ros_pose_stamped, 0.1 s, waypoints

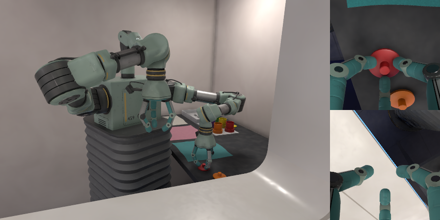R 382 -132 1169, 0 0 -100, 0 100 0, 39, tips 0 -28 146, 24 14 146, -24 14 146. L 333 195 905, 1 0 -100, -2 100 0, 30, tips 0 23 147, 20 -11 146, -20 -12 147. Base. Camera 919 -583 1396, -72 65 -24, 67 74 1
right_pose: {position: {x: 0.3818, y: -0.1317, z: 1.1691}, orientation: {x: -0.001, y: -1.000, z: 0.000, w: 0.002}}
right_gripper: {position: 0.0395}
right_thumb: {thumb_x: 0.0000, thumb_y: -0.0279, thumb_z: 0.1464}
right_index: {index_x: 0.0239, index_y: 0.0139, index_z: 0.1461}
right_middle: {middle_x: -0.0239, middle_y: 0.0139, middle_z: 0.1461}
left_pose: {position: {x: 0.3335, y: 0.1955, z: 0.9048}, orientation: {x: -0.008, y: 1.000, z: -0.001, w: 0.004}}
left_gripper: {position: 0.0296}
left_thumb: {thumb_x: 0.0000, thumb_y: 0.0226, thumb_z: 0.1466}
left_index: {index_x: 0.0201, index_y: -0.0113, index_z: 0.1465}
left_middle: {middle_x: -0.0196, middle_y: -0.0117, middle_z: 0.1468}
base: {forward: 0.0000, left: 0.0000, turn_left: 0.000}

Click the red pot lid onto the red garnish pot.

right_pose: {position: {x: 0.3815, y: -0.1312, z: 1.1693}, orientation: {x: -0.001, y: -1.000, z: 0.000, w: 0.001}}
right_thumb: {thumb_x: 0.0000, thumb_y: -0.0280, thumb_z: 0.1464}
right_index: {index_x: 0.0243, index_y: 0.0140, index_z: 0.1462}
right_middle: {middle_x: -0.0243, middle_y: 0.0140, middle_z: 0.1462}
left_pose: {position: {x: 0.3333, y: 0.1953, z: 0.9047}, orientation: {x: -0.007, y: 1.000, z: -0.001, w: 0.004}}
left_gripper: {position: 0.0190}
left_thumb: {thumb_x: 0.0000, thumb_y: 0.0176, thumb_z: 0.1466}
left_index: {index_x: 0.0161, index_y: -0.0093, index_z: 0.1465}
left_middle: {middle_x: -0.0147, middle_y: -0.0085, middle_z: 0.1468}
base: {forward: 0.0001, left: 0.0001, turn_left: -0.001}
